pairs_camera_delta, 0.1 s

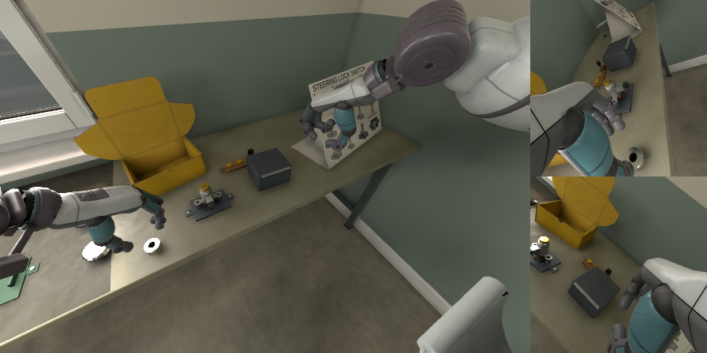R 144 -87 483, 0 70 71, -67 -53 52, 13, tips 24 35 133, 26 82 135, 9 54 92. L -284 128 434, 0 70 72, -55 60 -58, 52, tips 21 -22 154, 34 -92 155, 9 -95 155. Base. Camera 484, 0 -70 -71

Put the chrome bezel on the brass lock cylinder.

R: position x=+0 y=+0 z=+0 rotation rx=+0.0 ry=+0.1 rz=-0.1 thumb thumb_x=+0 thumb_y=-1 thumb_z=+0 index index_x=+0 index_y=+0 index_z=+0 middle middle_x=+0 middle_y=+0 middle_z=+0 | L: position x=-10 y=+21 z=+4 rotation rx=-0.4 ry=-0.8 rz=-0.4 grip=-5 thumb thumb_x=+0 thumb_y=-3 thumb_z=+0 index index_x=+0 index_y=+2 index_z=+0 middle middle_x=+0 middle_y=+5 middle_z=+0 | base forward=+0 left=+0 turn_left=+0.0
